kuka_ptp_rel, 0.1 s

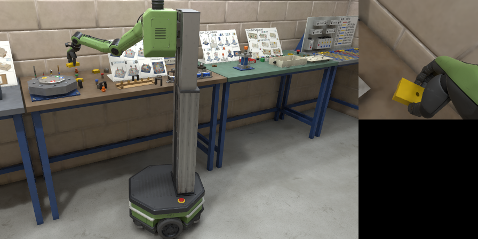R joints 43 34 57 -74 39, 615 -551 960, 0 -4 -100, 54 -84 4, 35, tips 15 22 124, 23 70 125, 6 73 125, -10 41 57. Torso joints 749. Base. Camera 203 1627 1472, -16 -90 -41, -99 16 3

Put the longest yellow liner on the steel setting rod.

PTP_REL {A1 -1.64, A2 0.18, A3 6.28, A4 -3.41, A5 0.02}
GRIP(20.1)
